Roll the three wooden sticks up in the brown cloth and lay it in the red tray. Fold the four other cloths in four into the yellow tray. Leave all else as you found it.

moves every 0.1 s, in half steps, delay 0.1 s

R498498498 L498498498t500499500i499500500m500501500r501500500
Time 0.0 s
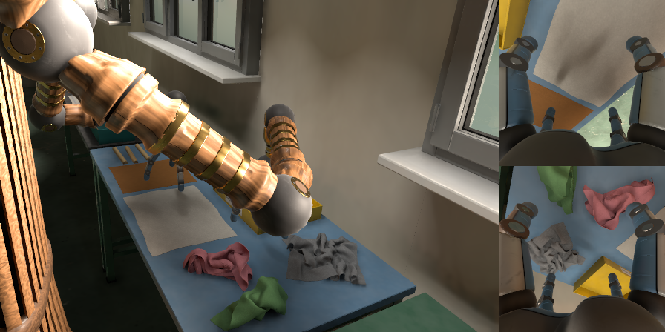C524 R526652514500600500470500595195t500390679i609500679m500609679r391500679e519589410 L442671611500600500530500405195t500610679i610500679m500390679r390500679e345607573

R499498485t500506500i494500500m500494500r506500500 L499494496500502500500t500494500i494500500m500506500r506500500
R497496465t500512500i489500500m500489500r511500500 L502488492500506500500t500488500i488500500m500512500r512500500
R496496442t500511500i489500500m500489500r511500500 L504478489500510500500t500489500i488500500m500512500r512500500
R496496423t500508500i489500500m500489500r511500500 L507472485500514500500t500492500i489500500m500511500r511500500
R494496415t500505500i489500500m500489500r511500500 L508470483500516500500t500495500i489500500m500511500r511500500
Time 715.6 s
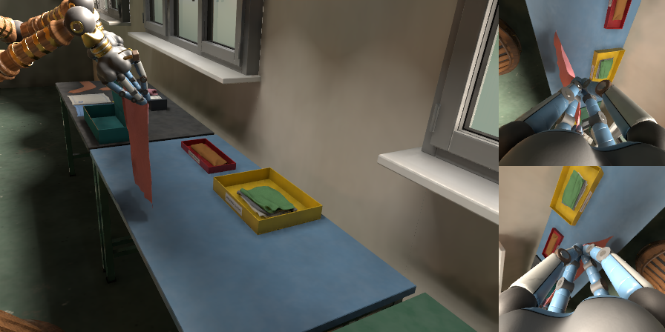C524 R421589577552581528419557484001t500491682i509505681m497512684r488498684e292580552 L390589634544590505521484596000t500507680i510499684m501488684r489500684e275560678

hold
hold
hold
hold
hold
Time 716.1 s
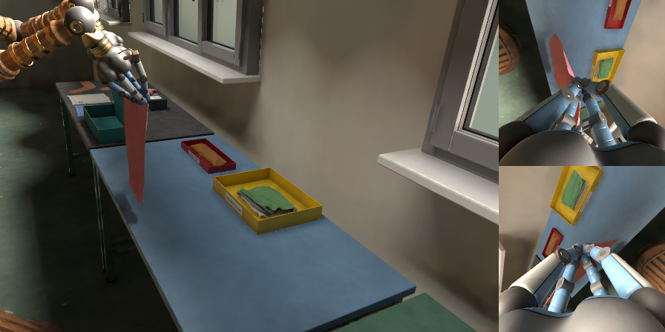C524 R421589577552581529419557484001t500491682i509505681m497512684r488498684e292580552 L390589634544590505521484596000t500507680i510499684m501488684r489500684e275560678

hold
hold
hold
hold
hold
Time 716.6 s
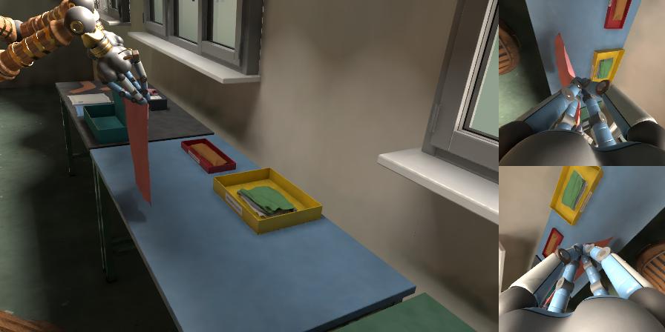C524 R421589577552581529419557484001t500491682i509505681m497512684r488498684e292580552 L390589634544590505521484596000t500507680i510499684m501488684r489500684e275560678

hold
hold
hold
hold
hold
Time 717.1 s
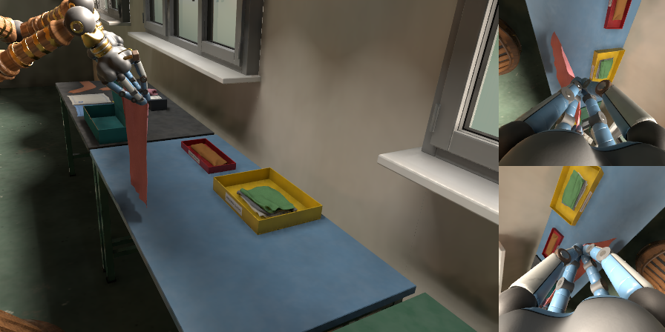C524 R421589577552581529419557484001t500491682i509505681m497512684r488498684e292580552 L390589634544590505521484596000t500507680i510499684m501488684r489500684e275560678

hold
hold
R497500495 L497500497
R493506494 L493506496
R488514491 L487514495
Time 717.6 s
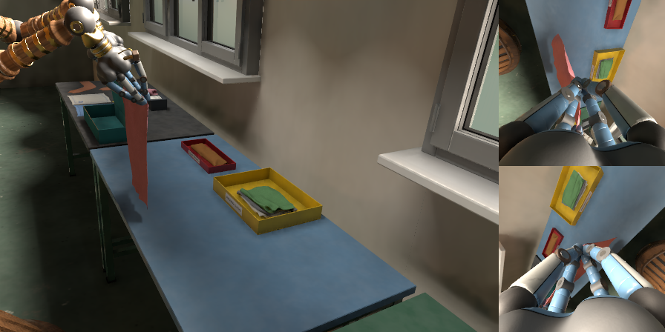C524 R421589577552581529419557484001t500491682i509505681m497512684r488498684e292580552 L390589634544590505521484596000t500507680i510499684m501488684r489500684e274560678

R484524490500502502500 L482524496
R486530491 L482530496
R489532494 L488530499
R495530495500502502500e497518483 L494530501
R501530496 L500530502
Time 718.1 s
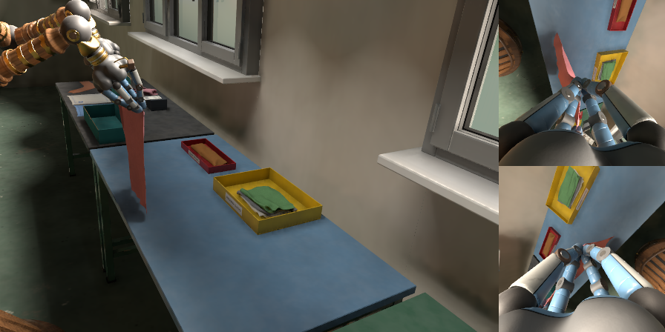C524 R418596576551581528419556485001t500491682i509505681m497512684r488498684e288583547 L386596634544590505521484596000t500507680i510499684m501488684r489500684e268565675

R508530500500500500500 L505528505
R516528503 L513526507502500498500
R521524507500500498500 L521524509
R525524509 L523524509
R525524509503500497500e517518496 L522524511500498498500
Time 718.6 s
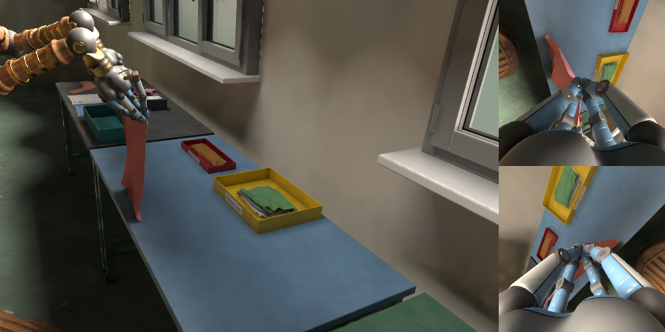C524 R421605578551581528418556485001t500491682i509505681m497512684r488498684e290587545 L389604636544590506521483596000t500507680i510498684m501488684r489500684e268569673

R523524509 L522522511
R521524507503500497500 L521520509503500497500
R523522507503500497500 L521520509
R523522507501500496500 L523522509
R525522509501500496500e509502504 L524522511
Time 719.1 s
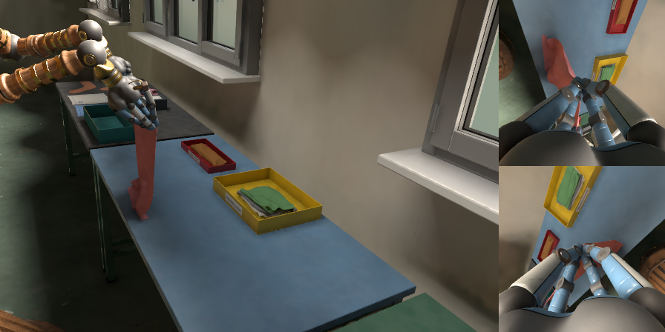C524 R427612581553580529420558486001t500492682i509505681m497512684r488498684e294591544 L396612640545589507521482596000t500507680i510498684m501488684r489500684e270573672

R525522509503500495500e509500506 L524520511501498496500
R525522509 L522520511
R523520507503500497500 L522520511502500498500
R523520509503500497500 L524518511502500498500
R525522509501500494500 L525520509
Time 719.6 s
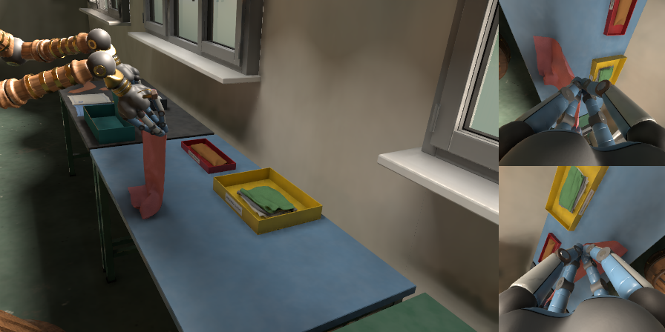C524 R434618585555578530421560487001t500492682i509505681m497512684r488498684e297592545 L403618644546588507520481596000t500507680i510498684m501488684r489500684e274575671

R525522509e514502503 L523520509501500496500
R525520507503500497500e515498507 L522520511
R525520509 L522520511
R523522509503500497500 L524520511502498498500
R525522509503502495500e511490515 L524520511
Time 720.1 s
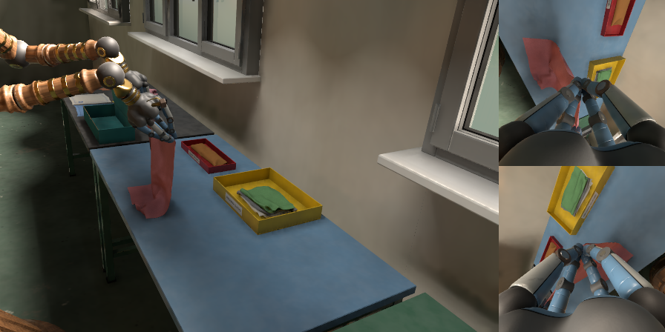C524 R441625589557576531423563488001t500492682i509505681m497512684r488498684e301593546 L410625647548588508520481596000t500507680i510498684m501488684r489500684e277578670

R525522509e509474526 L523520509503500497500
R523520509501500496500e514484519 L522520511
R523520509 L522520511
R523522509503500497500 L523520509501500496500
R525522507503500497500 L522520511
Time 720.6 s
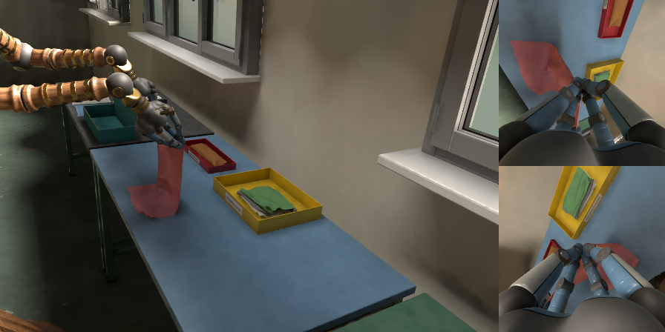C524 R448632592559574532425565489001t500492682i509505681m497512684r488498684e304591549 L417632651549587509519479596000t500507680i510498684m501488684r489500684e282580668

R525522507501500496500 L522520511503498497500
R523522509 L522520511
R523522509503500497500e520496510 L522520511
R523522509503500497500e520482521 L522520511501500496500
R523522509e521488517 L523520509
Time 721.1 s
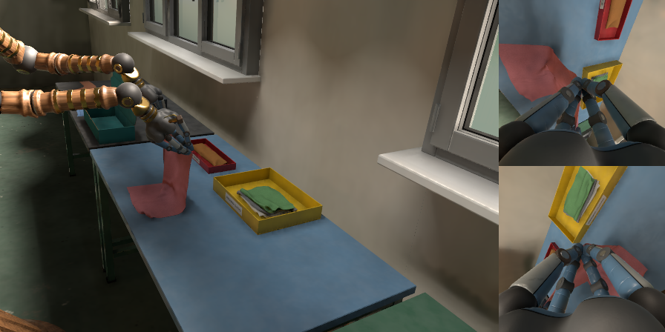C524 R455639596561572533426567490001t500492682i509505681m497512684r488498684e310592550 L423638655550586510518478596000t500507680i510498684m501488684r489499684e286582667

R523520509501500496500e525500507 L522520511
R525520507e526506502 L524520511503498497500
R525522507503500497500 L523520509
R523522509 L521522509
R521520509503500497500 L520520510502500498500
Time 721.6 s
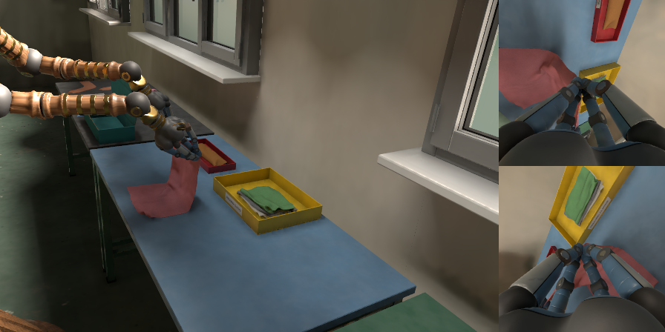C524 R461646600562570534428569490001t500492682i509505681m497512684r488498684e316592552 L430645658552585511517477596000t500507680i510498684m501488684r489499684e290584665

R521518509 L520518510503500497500
R517516506 L517516508
R514512503500500498500 L511510504
R508508502e513494507 L508504502
R504502499500500498500e508490510 L502502500
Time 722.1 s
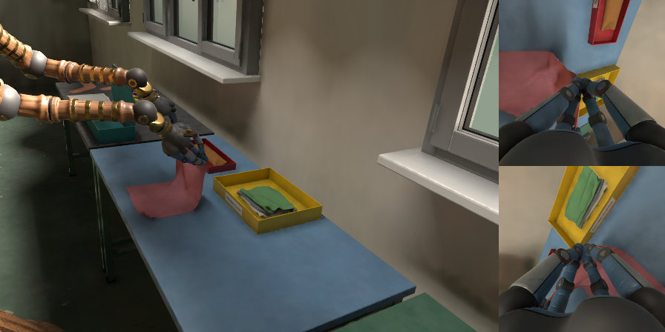C524 R467651603563569535429570491001t500492682i509505681m497512684r488498684e321593552 L435651661553584512517476596000t500507680i510498684m501488684r489499684e294585663

R501498496
hold
hold
hold
hold
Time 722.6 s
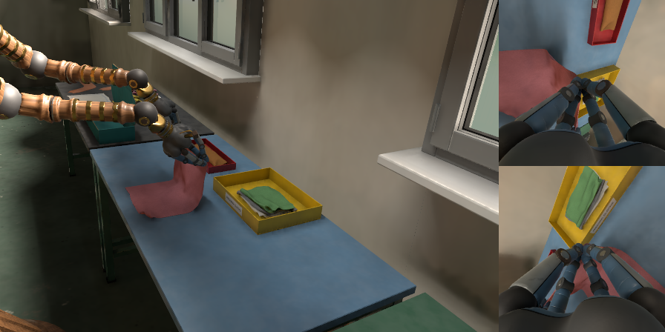C524 R467652603564569535429570491001t500492682i509505681m497512684r488498684e321592553 L436651662553584512517476596000t500507680i510498684m501488684r489499684e295586663

hold
hold
hold
hold
hold
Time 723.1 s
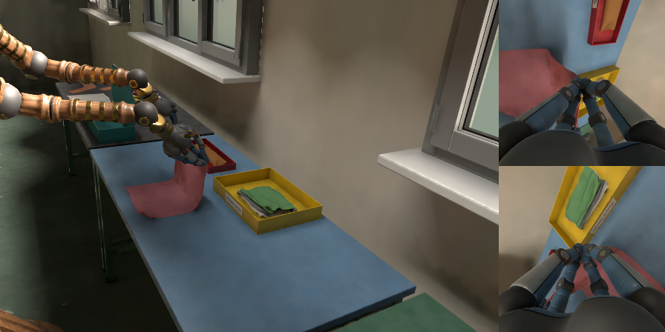C524 R467652603564569535429570491001t500492682i509505681m497512684r488498684e321592553 L436651662553584512517476596000t500507680i510498684m501488684r489499684e295586663

hold
R489500494 L489500494500500498500
R478504489 L478502489
R465506484 L464506486501500496500
R459508481500500502500 L457508483503498497500
R457510481e472506488 L455512480503498497500
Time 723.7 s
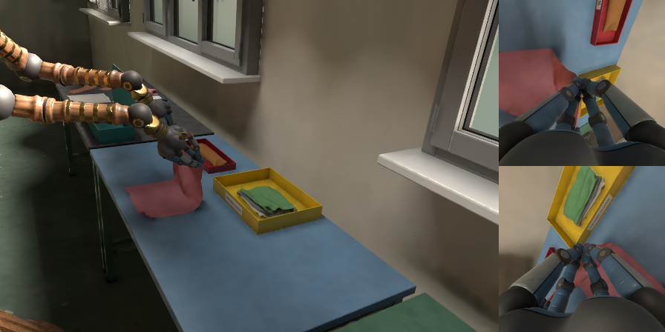C524 R462653601564569535429570491001t500492682i509505681m497512684r488498684e317592552 L430653660555583513516475595000t500507680i510498684m501488684r489499684e289588662

R459512479497500503500e470506485 L457512481503500497500
R460514477 L458512479501500496500
R460514475497502503500 L458512477501500496500
R460512475497502503500 L458514475503500497500
R462512476499500506500e473486502 L460514475
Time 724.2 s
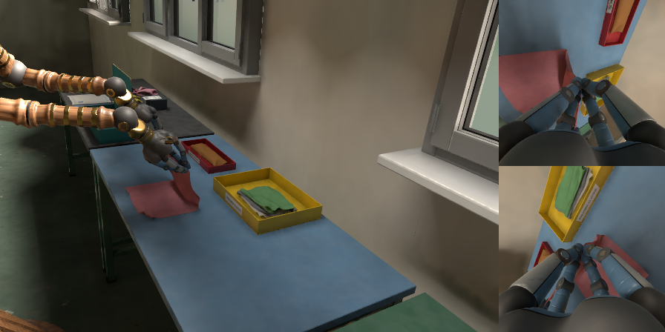C524 R450657595562571534427568490001t500492682i509505681m497512684r488498684e307594547 L418656654558580515514472595000t500507680i510498684m501488685r489499684e276594658

R462514476e475474513 L460514475502498498500
R464516478497500503500e476478509 L462518478503498497500
R464520478495500503500e476492497 L462520478
R464522478497500503500e478500489 L462522478500500498500
R466524478499502504500e478500487 L464524478501500496500
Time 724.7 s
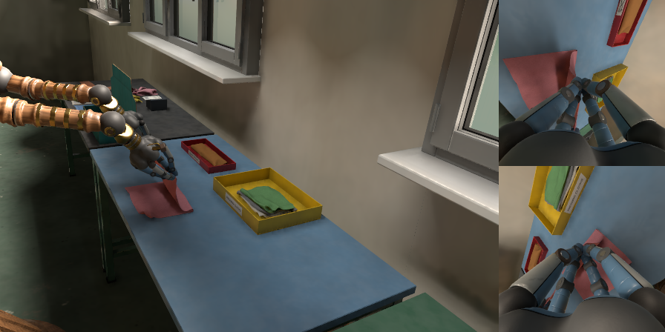C524 R439662590559574533425565488001t500492682i509505681m497512684r488498684e298591546 L408662648560578517513470595000t500507680i510498684m501488684r489499684e264600651

R468526477497502503500 L466526478
R468530479497500503500 L466528478502500498500
R467532481497500503500 L467532481503500497500
R471532482497500503500 L469534483
R473532482499500504500e490494500 L471532484502498498500
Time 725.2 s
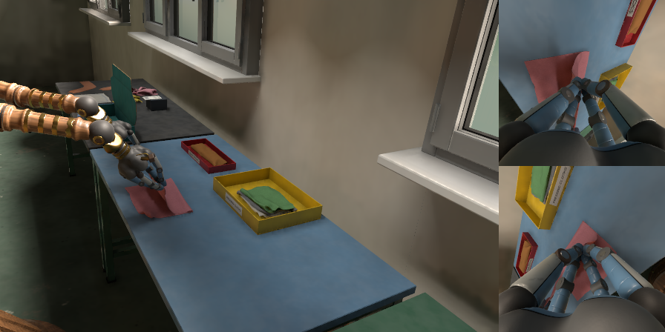C524 R430670584557576531423563488001t500492682i509505681m497512684r488498684e291592541 L399670643563576518511468594000t500507680i510498684m501488685r489499684e253603645

R475534484e492484510 L473534484503498497500
R475536484500500502500 L475536484
R479534485498500502500 L478534487500500498500e484498497
R484530488 L482530488501500496500e492490509
R487522493500500502500 L487524493e494492507
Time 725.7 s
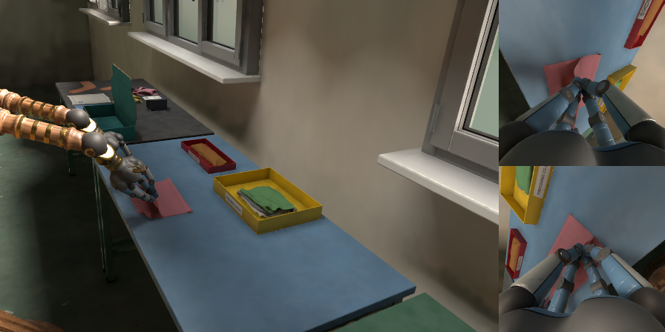C524 R424680581556577530422561487001t500492682i509505681m497512684r488498684e288592540 L392680639564574520510466594000t500507680i510498684m501488685r489499684e247606639

R491516494 L491516494
L495506495
R499502496
hold
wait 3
R508488502 L507488504
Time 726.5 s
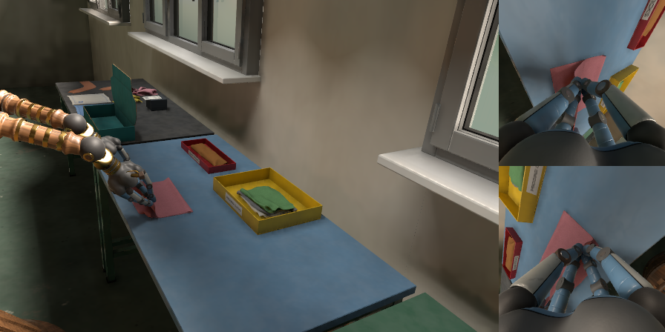C524 R422683580555578530422561487001t500492682i509505681m497512684r488498684e288593539 L391683639565573520509466594000t500507680i510498684m501488685r489499684e245605639

R519476506500500498500 L519476508500500502500
R528468512501500496500 L528466514499500504500
R535460516 L535460518499502506500
R539458517503502497500e524492522 L539458519497502505500
R539460519 L541458521497500503500
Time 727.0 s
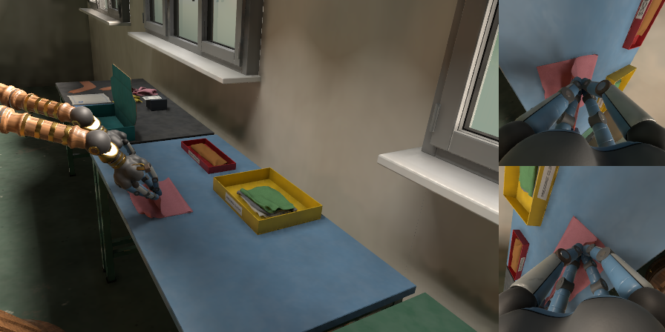C524 R428677583556577531423562487001t500492682i509505681m497512684r488498684e291590543 L396677642563575519511467594000t500507680i510498684m501488685r489499684e252602646

R537462518503500497500 L539458521499500504500e543482530
R539462517503500495500 L539458521499502504500e545480530
R541462517504500493500 L541460519497502503500
R543464519 L542462521497500503500
R543466519503500495500 L544464524499500504500
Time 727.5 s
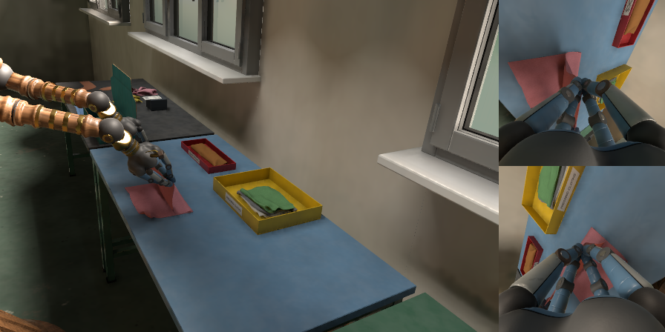C524 R440666590559574532425565489001t500492682i509505681m497512684r488498684e298589548 L408666648560579516513471595000t500507680i510498684m501488684r489499684e265596655

R542468521503500495500e534498513 L544466522499500504500
R542470521503500495500 L544466524497500503500
R545472520 L544468522497502503500
R546474522503500497500 L546472524499502504500
R546474522503500497500 L546474526499500504500
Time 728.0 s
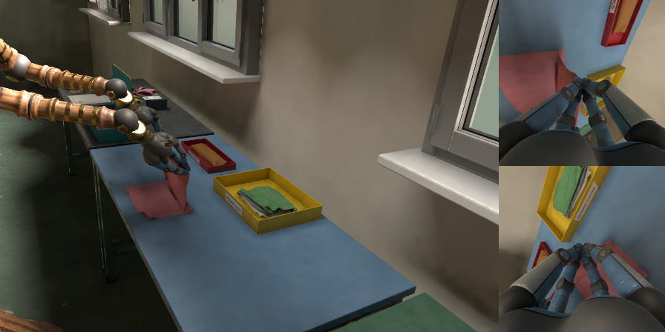C524 R452658596562571533427568490001t500492682i509505681m497512684r488498684e308586554 L421657655557581514515473595000t500507680i510498684m501488684r489499684e279588663

R541480519503500497500e540496515 L542478523499500504500
R535482516e535500509 L537482518
R527488510501500496500e529498508 L526484514500500502500
R517492506 L515490507
R500502498 L500502498
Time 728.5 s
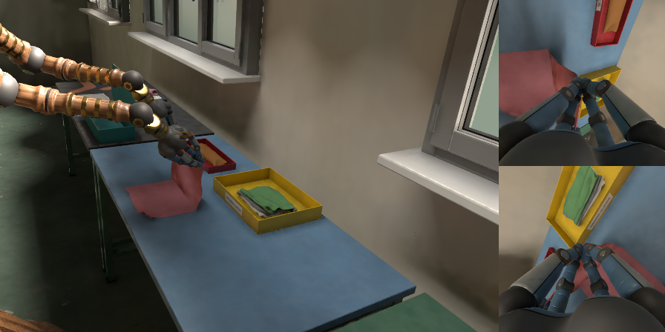C524 R464653603564569534429570491001t500492682i509505681m497512684r488498684e318584558 L432652661554584513516475595000t500507680i510498684m501488684r489499684e292581667

R486512491 L485512493500500498500
R475522484500500502500 L472522486501500496500
R468528479 L465528480503500495500
R468530479500500502500 L465530480503498495500
R468532479499500504500e483516484 L466530478503498497500
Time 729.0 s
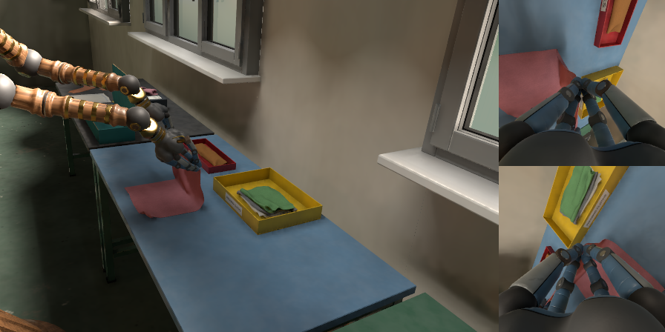C524 R460657601563569534429570491001t500492682i509505681m497512684r488498684e315586556 L428657659555582513516474595000t500507680i510498684m501488684r489499684e287585664

R468532479497500503500 L466532478503500497500
R468532479497500503500 L467532481501500496500
R467530481 L465530482501498496500
R467528481499500504500 L465530480
R468528479497500503500 L466530478502500498500
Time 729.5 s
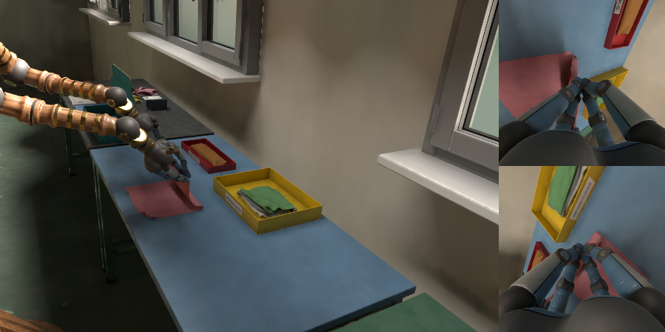C524 R451666596561572534427567490001t500492682i509505681m497512684r488498684e308590551 L419666654558580515513472595000t500507680i510498684m501488685r489499684e276594658

R468530479497500503500e484508486 L466530478503500497500
R467530481497500503500e483508486 L465530480503500497500
R466530478497500503500e484506488 L465528480503500497500
R466528478499500504500e482506488 L465528480503498497500
R468528479499502504500e484504488 L463530480503498497500
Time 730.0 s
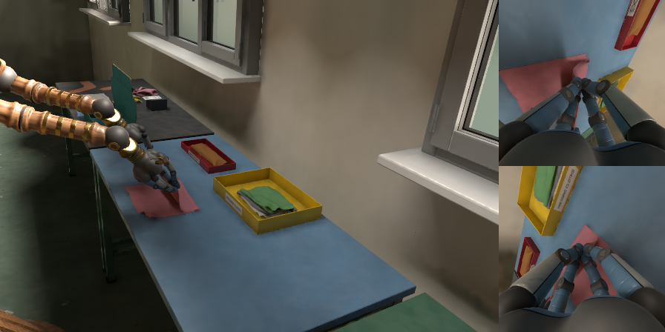C524 R441675591559574532425565488001t500492682i509505681m497512684r488498684e302593547 L410675649561578517513469594000t500507680i510498684m501488685r489499684e266600652

R467528481e484504488 L464530478503500497500
R468530479497500503500 L465528480503500497500
R466528478 L465528480501498496500e464518470
R466526478497500503500e484490501 L465526480501498496500e464518468
R469522481e489478514 L467522481
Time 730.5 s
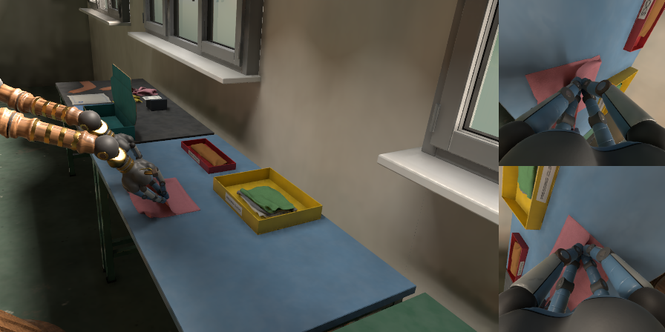C524 R432683585557576531423562488001t500492682i509505681m497512684r488498684e296594542 L400684644564575519510467594000t500507680i510498684m501488685r489499684e255606643

R473520484500500502500e492484510 L471520482502500498500
R478516487500500502500e491494502 L478516487
R486508489e496498501 L486508491500500498500
R493504494e500496502 L491502494
Re503496503
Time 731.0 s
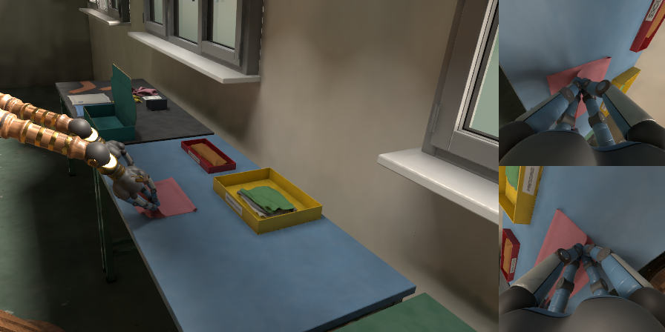C524 R425689582555577531422561487001t500492682i509505681m497512684r488498684e292592542 L394689640565573521509466593000t500507680i510498684m501488685r489499684e248608637

hold
hold
hold
R495500495500500502500 L495500497
R490504492 L489504496
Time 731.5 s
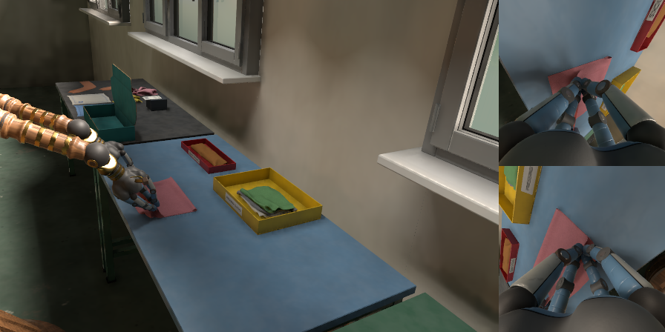C524 R425689582555578530422561487001t500492682i509505681m497512684r488498684e293592542 L393689640565573520509466594000t500507680i510498684m501488685r489499684e248608637

R488506489 L483508492
R486508489 L482508490502500498500e489494504
R486510489498502502500 L482508490e492490510
R488508491 L483508492500500498500e494490511
R491506492 L487506495e497490512
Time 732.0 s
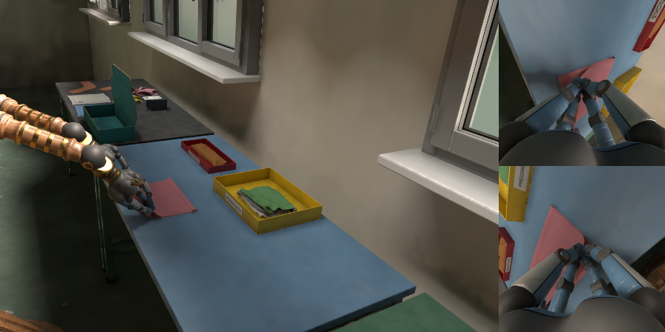C524 R421691580554579529421560487001t500492682i509505681m497512684r488498684e291592541 L389691638566572521509465593000t500507680i510498684m501488685r489499684e245607637

R493504492 L490502498e501490515
L495500497e502492511
Le503496505
hold
hold
Rt500516492i483496490m503478488r525502488 Li477502488
